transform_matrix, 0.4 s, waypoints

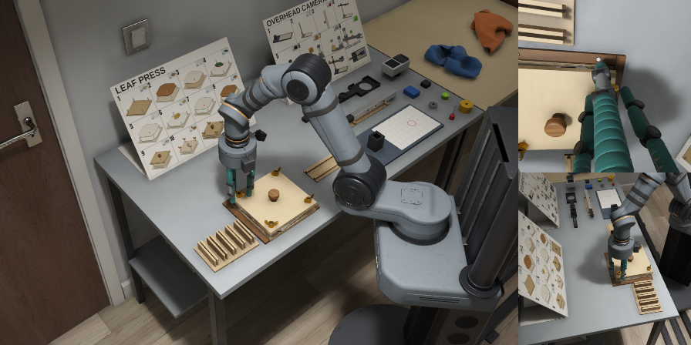R 526 -150 861, 0 -1 -100, 100 6 0, 44. Base. Camera 376 953 2057, 6 -70 -71, -100 -9 1
matrix: -0.061 0.998 0.004 0.526 0.998 0.061 -0.008 -0.150 -0.008 0.003 -1.000 0.861; gripper: 0.044
base: 0.000 0.000 0.000

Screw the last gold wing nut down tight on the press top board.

matrix: -0.256 0.967 0.004 0.526 0.967 0.257 -0.004 -0.151 -0.005 0.003 -1.000 0.862; gripper: 0.009
